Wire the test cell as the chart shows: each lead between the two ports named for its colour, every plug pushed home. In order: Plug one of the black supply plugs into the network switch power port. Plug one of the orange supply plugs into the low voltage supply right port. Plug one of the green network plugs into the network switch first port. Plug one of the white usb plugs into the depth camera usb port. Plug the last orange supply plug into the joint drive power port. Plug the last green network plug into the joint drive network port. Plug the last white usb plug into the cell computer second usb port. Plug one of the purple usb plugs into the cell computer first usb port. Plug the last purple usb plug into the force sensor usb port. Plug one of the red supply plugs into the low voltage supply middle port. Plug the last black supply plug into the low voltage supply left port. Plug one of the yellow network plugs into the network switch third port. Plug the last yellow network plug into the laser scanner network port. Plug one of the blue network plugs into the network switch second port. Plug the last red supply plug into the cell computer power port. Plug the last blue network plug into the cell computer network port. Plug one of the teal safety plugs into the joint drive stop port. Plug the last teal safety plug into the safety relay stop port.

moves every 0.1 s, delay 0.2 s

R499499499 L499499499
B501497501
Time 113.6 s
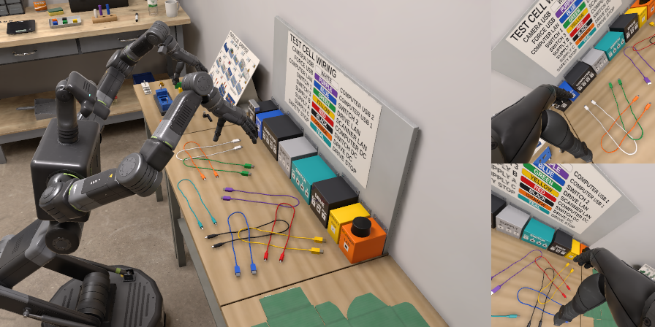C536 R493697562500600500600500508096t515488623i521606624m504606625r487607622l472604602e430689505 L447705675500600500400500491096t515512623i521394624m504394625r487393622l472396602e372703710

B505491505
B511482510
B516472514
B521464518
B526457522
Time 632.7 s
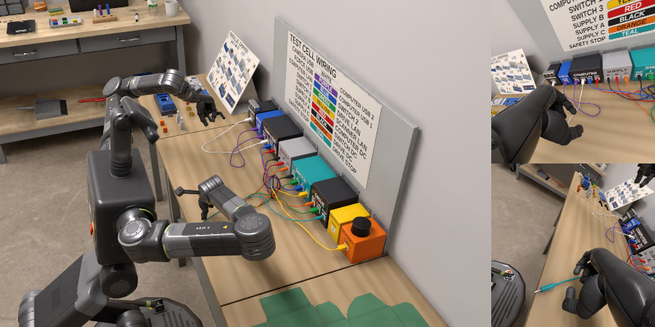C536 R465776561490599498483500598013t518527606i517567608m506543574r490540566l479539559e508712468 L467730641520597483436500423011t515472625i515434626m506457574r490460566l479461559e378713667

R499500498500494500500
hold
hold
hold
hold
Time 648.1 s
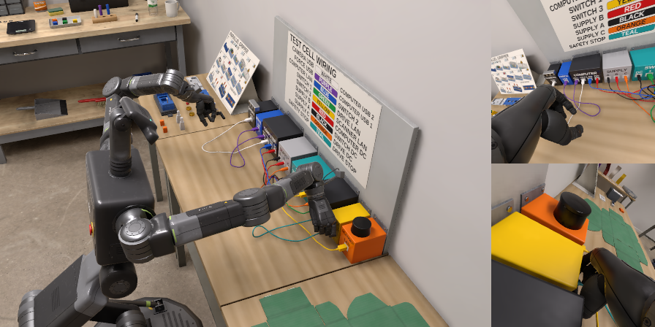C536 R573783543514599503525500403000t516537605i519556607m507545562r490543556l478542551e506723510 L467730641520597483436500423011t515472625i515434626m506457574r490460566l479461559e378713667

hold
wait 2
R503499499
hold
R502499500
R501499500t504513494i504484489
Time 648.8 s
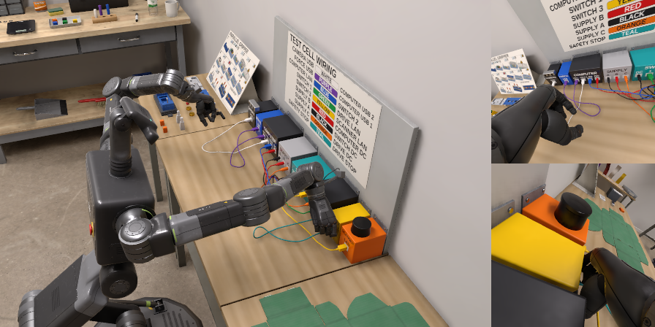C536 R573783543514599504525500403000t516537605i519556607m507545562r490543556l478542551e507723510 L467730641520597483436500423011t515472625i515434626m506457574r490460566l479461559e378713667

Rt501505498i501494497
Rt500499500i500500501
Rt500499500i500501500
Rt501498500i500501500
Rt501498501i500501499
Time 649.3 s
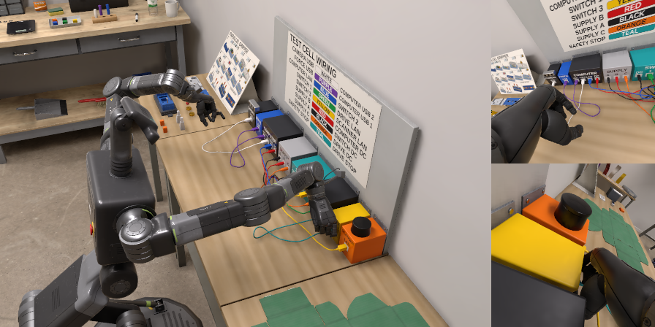C536 R573783543514599504525500403001t516535605i518558608m507545562r490543556l478542551e507723510 L467730641520597483436500423011t515472625i515434626m506457574r490460566l479461559e378713667

Rt500496500i499503499
Ri500503499
Rt500499499
Rt501500500i500502500m500499505r500500503l500500502
R499498498t501500501i499502501m500498507r500499504l501498505
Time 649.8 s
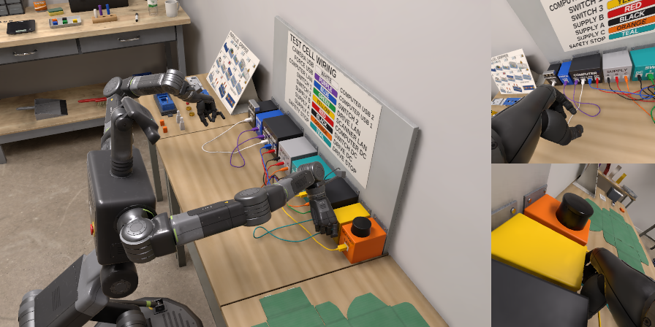C536 R573783544514599504525500403007t516531605i518561607m507545562r490543556l478542551e507723510 L467730641520597483436500423011t515472625i515434626m506457574r490460566l479461559e378713667

R498494498t501499501m500499508r500498507l500498503
R495490497m500500506l501498505
R489484495m500500505r500500503l500499504
R481481492500500499500m500500502r500500502
R470479487500500498500m500500502r500500502l500500502
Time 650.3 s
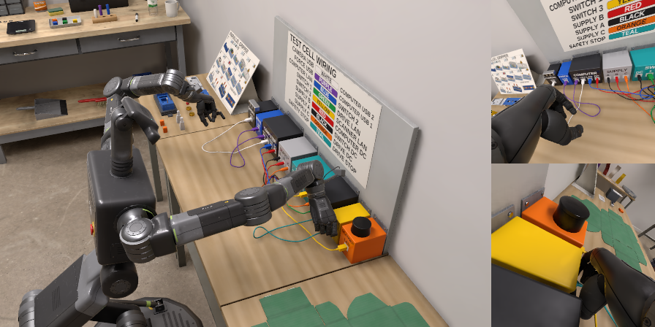C536 R572780543514599504525500403007t517531606i518563608m507543572r490541563l479539557e507720507 L467730641520597483436500423011t515472625i515434626m506457574r490460566l479461559e378713667

R460481484501500497500
R455482482501500497500r500499501e500475460
R455483483501500497500r500499501e496473467
R463486486e494473478
R473490489501500499500e494480487
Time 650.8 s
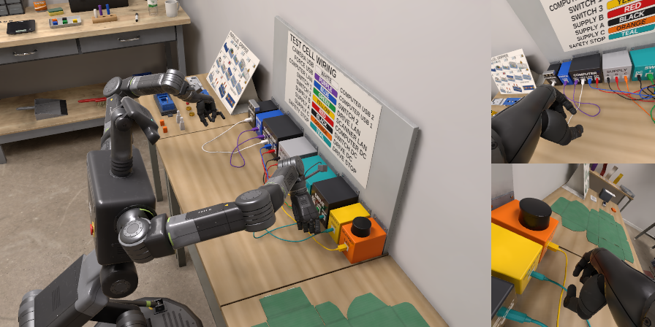C536 R554771536520598505525500403007t517531606i518563608m507543574r490540566l478539559e508707489 L467730641520597483436500423011t515472625i515434626m506457574r490460566l479461559e378713667

R485495494
hold
hold
hold
hold
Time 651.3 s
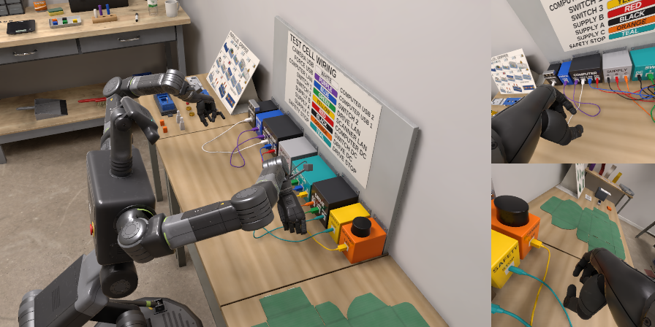C536 R546768533521598506525500403007t517531606i518563608m507543574r490540566l478539559e506702484 L467730641520597483436500423011t515472625i515434626m506457574r490460566l479461559e378713667

R496497502500497500500t500494501i499506500
R493496507500493500500t499489502i498511500
R488493514500487500500i499510500
R485492519500483500500t499494500
R482490522500481500500t500498499
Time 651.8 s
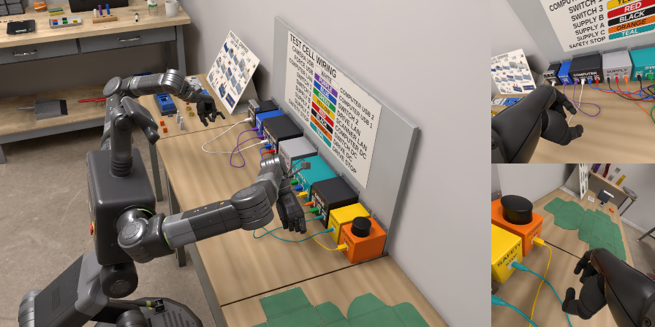C536 R544767536520598507534500406021t516521607i517573608m507543574r490540566l478539559e506701485 L467730641520597483436500423011t515472625i515434626m506457574r490460566l479461559e378713667

R482490523500480500500
R482490523500480500500
R482491523500480501500
R482491523500481500500
R482491523500481500500
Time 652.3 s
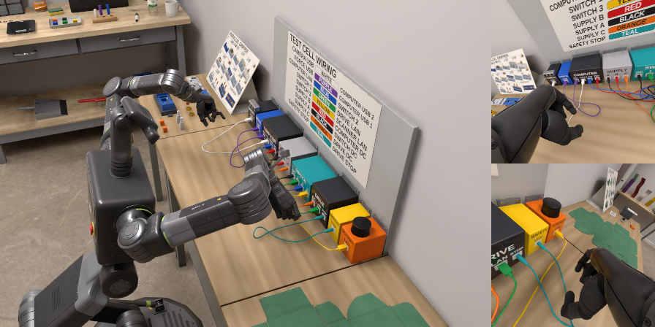C536 R535763548516598513563500422024t517519607i517574608m507543574r490540566l478539559e504697487 L467730641520597483436500423011t515472625i515434626m506457574r490460566l479461559e378713667

R481490523501480500500
R482490523501480501500
R482490523500480501500
R482490523500480500500
R482490522500480500500e496493505
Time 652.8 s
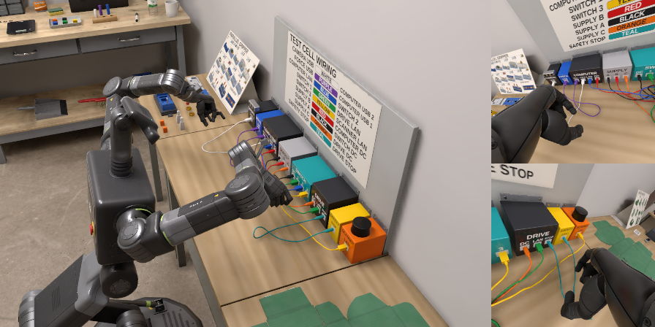C536 R526759561510598517585500447024t517519607i517574608m507543574r490540566l478539559e502694489 L467730641520597483436500423011t515472625i515434626m506457574r490460566l479461559e378713667

R483491522501481500500e496493504
R486493517501485500500
R490495512500489500500
R495496506
hold
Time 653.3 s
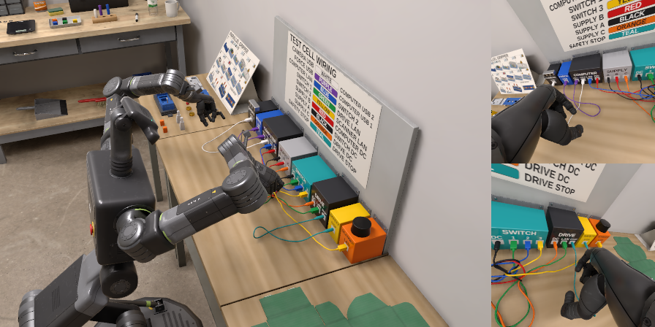C536 R519755570505598519596500473024t517519607i517574608m507543574r490540566l478539559e501692491 L467730641520597483436500423011t515472625i515434626m506457574r490460566l479461559e378713667

R499498499501500500500
hold
hold
hold
hold
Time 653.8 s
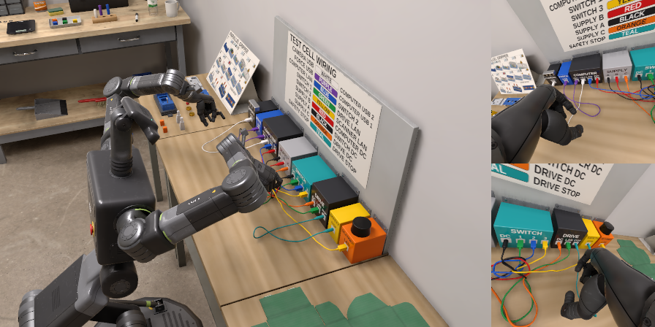C536 R518755571505598520597500475024t517519607i517574608m507543574r490540566l478539559e501692491 L467730641520597483436500423011t515472625i515434626m506457574r490460566l479461559e378713667

hold
hold
hold
hold
hold
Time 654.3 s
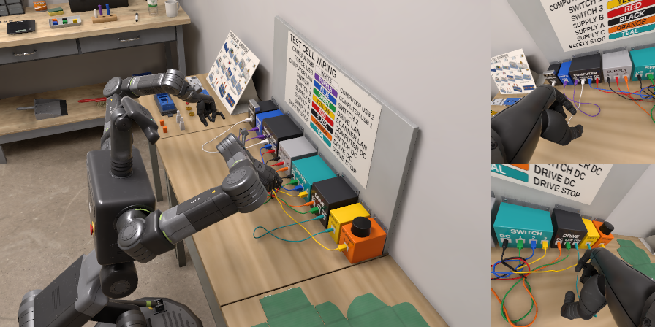C536 R519755571505598520597500475024t517519607i517574608m507543574r490540566l478539559e501692491 L467730641520597483436500423011t515472625i515434626m506457574r490460566l479461559e378713667

hold
hold
hold
hold
hold
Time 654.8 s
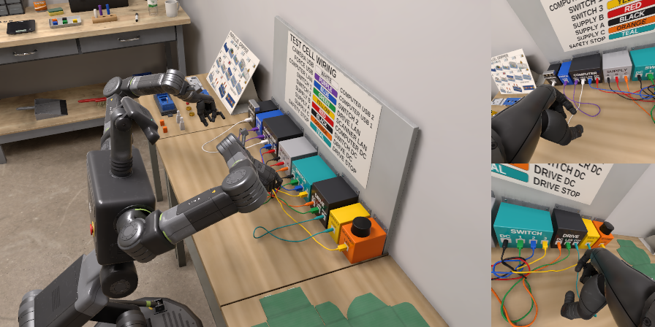C536 R519755571505598520597500475024t517519607i517574608m507543574r490540566l478539559e501692491 L467730641520597483436500423011t515472625i515434626m506457574r490460566l479461559e378713667

done
